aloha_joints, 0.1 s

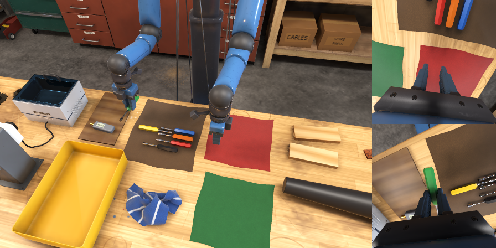R joints 7 5 104 0 -109 7, 458 -263 966, 0 0 -100, 25 97 0, 20. L joints -10 26 75 0 -101 95, 583 123 971, 0 0 -100, -100 10 0, 30. Torso joints 817. Camera 1181 131 1799, -61 -13 -78, -16 99 -4
[-0.182, 0.455, 1.306, 0.001, -1.760, 1.658, 0.31, 0.123, 0.087, 1.811, -0.002, -1.898, 0.127, 0.21, 0.817]

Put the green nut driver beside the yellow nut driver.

[-0.182, 0.455, 1.306, 0.002, -1.760, 1.658, 0.31, 0.088, 0.110, 1.786, -0.003, -1.897, 0.006, 0.00, 0.817]
